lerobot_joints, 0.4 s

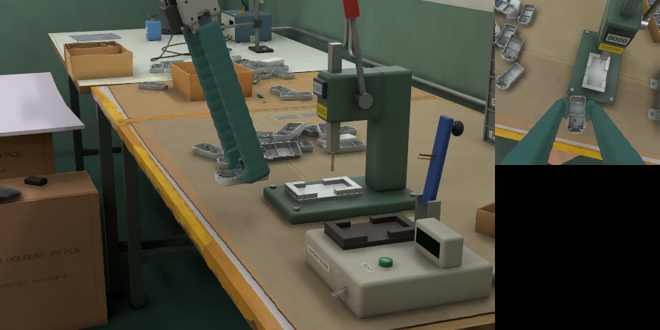R joints -15 26 95 -4 41 -169, 971 232 833, 31 4 -95, 12 -99 0, 40. Torso joints 213. Camera 605 -979 1220, 28 91 -30, 96 -29 -1
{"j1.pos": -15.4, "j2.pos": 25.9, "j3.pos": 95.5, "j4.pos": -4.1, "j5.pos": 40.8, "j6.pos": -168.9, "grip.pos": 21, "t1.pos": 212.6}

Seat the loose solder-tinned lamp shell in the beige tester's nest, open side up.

{"j1.pos": -15.4, "j2.pos": 26.0, "j3.pos": 96.0, "j4.pos": -4.2, "j5.pos": 40.1, "j6.pos": -168.8, "grip.pos": 19, "t1.pos": 228.9}
